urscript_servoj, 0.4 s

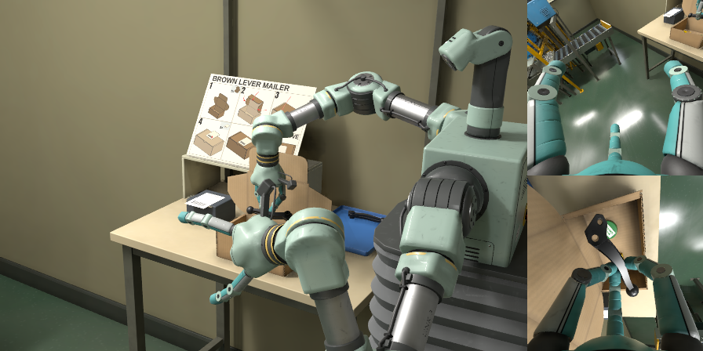R joints 103 25 -122 76 -104 85 161, 599 -223 1010, 4 -15 -99, 75 65 -6, 8, tips 0 -5 146, 20 12 147, -7 3 146. L joints -4 49 67 131 -120 112 -123, 349 443 1232, 85 -36 -38, -33 -93 13, 142, tips 0 82 147, 71 -41 147, -71 -41 147. Torso joints 457. Base. Camera -164 1285 1703, 43 -84 -33, -89 -46 1
servoj([1.7911, 0.4429, -2.1295, 1.3295, -1.8229, 1.4892, 2.8068]) # right
rq_move(241) # right
set_thumb([0.000, -0.005, 0.146]) # right
set_index([0.020, 0.012, 0.147]) # right
set_middle([-0.007, 0.003, 0.146]) # right
servoj([-0.0751, 0.8637, 1.1749, 2.2951, -2.0914, 1.9493, -2.1546]) # left
rq_move(0) # left
set_thumb([0.000, 0.082, 0.147]) # left
set_index([0.071, -0.041, 0.147]) # left
set_middle([-0.071, -0.041, 0.147]) # left
set_torso([0.457])
set_base([0.000, 0.000, 0.0000])

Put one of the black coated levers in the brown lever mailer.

servoj([1.6638, 0.3437, -2.1637, 1.0178, -1.9617, 1.6421, 2.8188]) # right
rq_move(255) # right
set_thumb([0.000, 0.005, 0.141]) # right
set_index([0.004, 0.002, 0.139]) # right
set_middle([0.006, -0.004, 0.138]) # right
servoj([-0.0772, 0.8590, 1.1751, 2.2963, -2.0919, 1.9483, -2.1580]) # left
set_torso([0.459])
